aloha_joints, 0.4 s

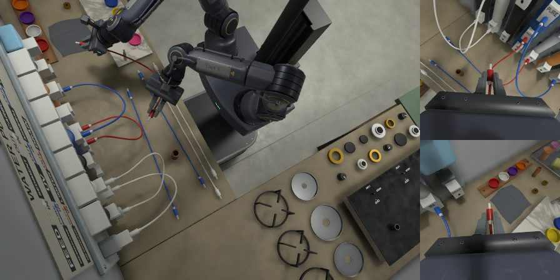R joints -13 27 -13 99 -71 42 81, 578 -325 1031, 50 -46 -74, -58 -81 11, 12. L joints -36 27 9 98 -60 69 104, 487 50 1111, 55 28 -79, 57 -82 10, 13. Torso joints 521. Base. Camera 663 385 2087, -29 -16 -94, -86 48 18
[-0.621, 0.463, 0.155, 1.706, -1.047, 1.207, 1.812, 0.12, -0.228, 0.469, -0.225, 1.721, -1.237, 0.741, 1.410, 0.11, 0.521, 0.000, 0.000, 0.000]

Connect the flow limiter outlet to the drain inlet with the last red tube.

[-0.535, 0.552, 0.244, 1.467, -1.041, 1.093, 1.470, 0.00, -0.123, 0.484, -0.179, 1.710, -1.249, 0.526, 1.138, 0.00, 0.521, 0.000, 0.000, 0.000]
